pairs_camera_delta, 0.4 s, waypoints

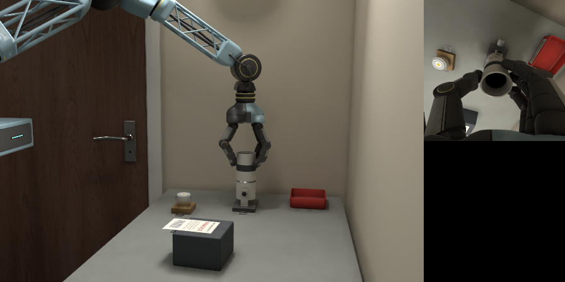R 101 56 1446, 0 99 16, 100 -2 8, 52, tips 0 -35 175, 30 22 175, 0 40 178, -30 28 177. Camera 1272, 0 -99 -15

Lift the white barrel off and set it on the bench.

position x=+3 y=-3 z=-5 rotation rx=+0.0 ry=-44.7 rz=-7.0 grip=-14 thumb thumb_x=+0 thumb_y=+36 thumb_z=-15 index index_x=+0 index_y=-6 index_z=-2 middle middle_x=+0 middle_y=-32 middle_z=-8 ring ring_x=+0 ring_y=-15 ring_z=-5
